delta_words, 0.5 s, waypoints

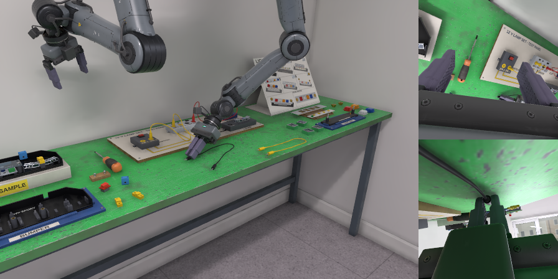R -56 501 1116, -52 64 -56, 73 0 -69, 11. L -436 222 1082, 3 91 40, 57 -35 75, 94. Base. Camera 1320, 1 37 93, 100 -2 0

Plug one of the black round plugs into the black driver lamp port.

R left 8 up 85 away 54 tipaway 22 ccw 4 tipleft 14 close 10 L left 1
